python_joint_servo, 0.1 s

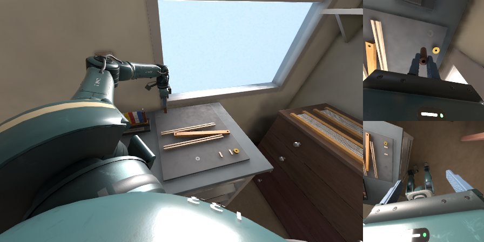R joints 149 30 -117 91 -41 98 -128, 391 -146 472, 0 0 -100, 0 -100 0, 110. L joints 102 70 -123 61 -76 73 -44, 445 602 113, 0 1 -100, 51 86 1, 18. Torso joints 454. Base. Head 47 42. Camera 87 61 549, 51 54 -67, 73 -68 0
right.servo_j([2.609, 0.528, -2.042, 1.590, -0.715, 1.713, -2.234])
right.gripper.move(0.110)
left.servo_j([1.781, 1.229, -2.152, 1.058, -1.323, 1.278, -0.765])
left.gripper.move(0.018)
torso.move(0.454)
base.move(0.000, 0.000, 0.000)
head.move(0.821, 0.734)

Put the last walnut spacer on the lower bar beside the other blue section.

left.servo_j([1.916, 1.368, -2.132, 1.173, -1.427, 1.399, -0.764])
left.gripper.move(0.000)
